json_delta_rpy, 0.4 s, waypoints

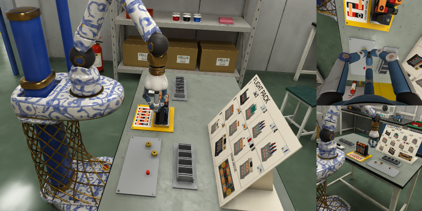R 402 -200 145, 0 -1 -100, 92 -39 0, 8, tips 0 -12 146, 10 6 147, -10 6 147. Base. Camera 439 -1007 658, -3 85 -53, 100 6 4

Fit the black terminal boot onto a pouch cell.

{"arm": {"position": {"x": 34.1, "y": 78.9, "z": 12.2}, "rotation": {"roll": 0.3, "pitch": 0.0, "yaw": -3.2}, "grip": 0.00, "thumb": {"thumb_x": 0.0, "thumb_y": 3.9, "thumb_z": -1.8}, "index": {"index_x": -5.5, "index_y": -2.6, "index_z": -2.6}, "middle": {"middle_x": 5.5, "middle_y": -2.5, "middle_z": -2.7}}, "base": {"forward": 0.0, "left": 0.1, "turn_left": 0.0}}
